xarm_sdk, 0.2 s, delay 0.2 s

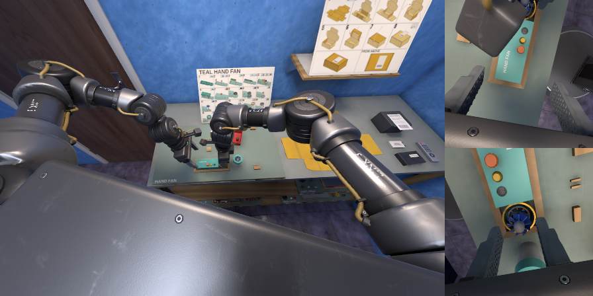R 428 102 76, 0 0 -100, 95 32 1, 41. L 379 216 138, 11 -32 -94, -95 -32 0, 80. Base. Head 15 59. Camera 116 19 722, 50 14 -86, 27 -96 0
right.set_servo_cartesian([428.3, 101.7, 76.3, 179.7, -0.1, 108.7])
right.set_gripper_position(314)
left.set_servo_cartesian([378.6, 215.9, 137.9, 179.9, -20.1, -71.1])
left.set_gripper_position(617)
base.move(0.0, 0.0, 0.0)
head.move(15.5, 58.9)

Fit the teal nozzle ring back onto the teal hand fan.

right.set_servo_cartesian([447.4, 47.6, 113.2, 179.9, 0.0, 108.7])
right.set_gripper_position(430)
left.set_servo_cartesian([378.3, 215.6, 138.0, 180.0, -20.1, -71.1])
